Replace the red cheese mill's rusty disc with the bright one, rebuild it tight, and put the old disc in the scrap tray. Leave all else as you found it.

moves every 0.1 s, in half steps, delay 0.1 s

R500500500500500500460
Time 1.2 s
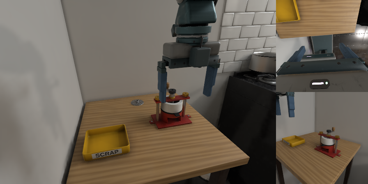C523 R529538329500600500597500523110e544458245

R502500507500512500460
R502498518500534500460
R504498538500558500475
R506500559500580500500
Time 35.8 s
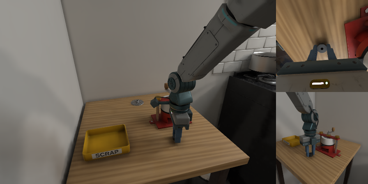C523 R534598358500600500501500600029e556478299

hold
hold
R500506500500500500515
hold
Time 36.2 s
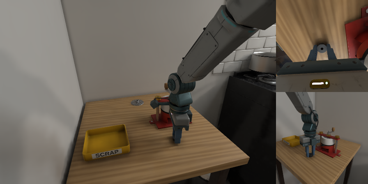C523 R534598358500600500501500600044e556478299

hold
hold
R500494500
R500476500
R500452503500502500492
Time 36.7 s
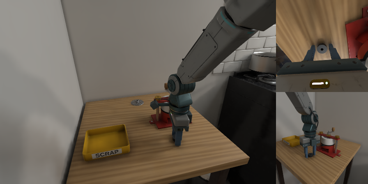C523 R534598358500600500501500600044e556477298

R501430508500516500500
R501418517500532500500
R502412531500550500500
R503412545500564500500e491492489
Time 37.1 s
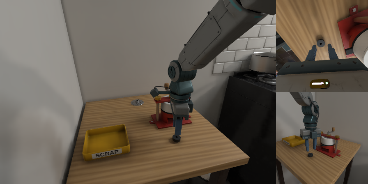C523 R534583361500600501516499599036e554472292

R504418559500572500500
R504426568500572500500
R505432576500572500500
R503438581500572500500
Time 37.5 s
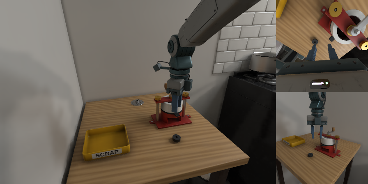C523 R534567373500600500562500579036e551474295

R505450585500572500500
R504464583500570500500
R502486564500558500500
R502504540500544500500
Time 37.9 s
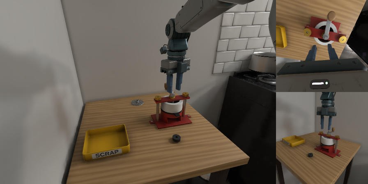C523 R535557390500600500592500539036e548482305

R501508517500526500500
hold
R501500501
hold
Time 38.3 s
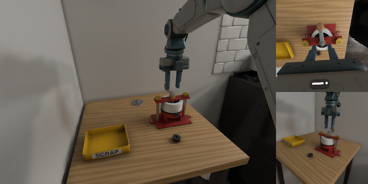C523 R535558393500600499597500524036e547484307

hold
hold
R500518500
R499536499501498499500
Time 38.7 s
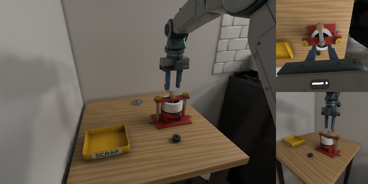C523 R535559393500600500597500524036e547484308

R499544499
R499538499500498500500
R500522500
hold
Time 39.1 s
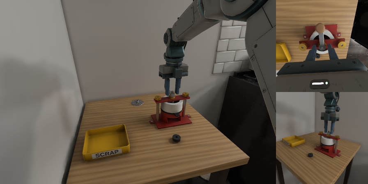C523 R535567393500600500597500526036e547485309

R500500500
R500500500500500500475
hold
hold
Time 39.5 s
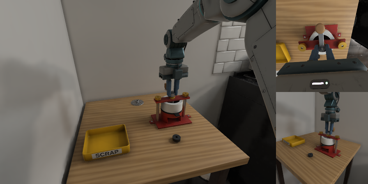C523 R535567393500600500597500526021e547485309

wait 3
R500492500
R500480500
R500462500
R496452499
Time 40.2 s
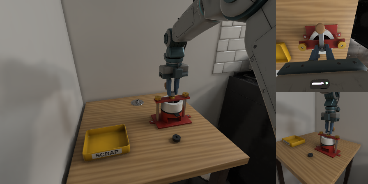C523 R535564393500600500597500526021e547485308

R477454496500498500500
R456468493500496500500
R426492487499496499500
R404514484497494500500
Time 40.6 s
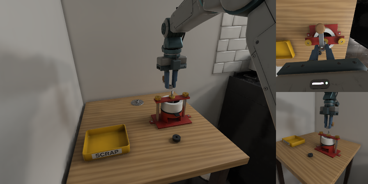C523 R529556392500600500596500527021e544483307

R396532482496494499500
R397542483497494500500
R403550483497494500500
R405556483497494500500
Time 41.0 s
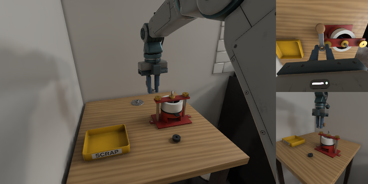C523 R508563388501600497595500531021e535486309

R411564485499494499500
R416570487499494499500
R426580487497494500500
R437586490497494500500
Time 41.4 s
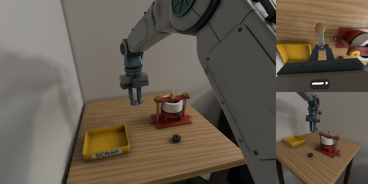C523 R490577385502600495594500535021e525492313

R456586493499494499500
R473578495
R490560496500498500500e497526519
R499540499
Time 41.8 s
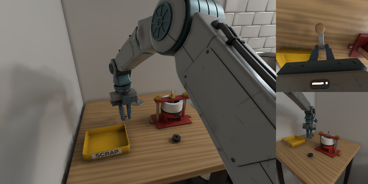C523 R482594383503600494592499538021e521500318

R501522501
R500514500
hold
hold
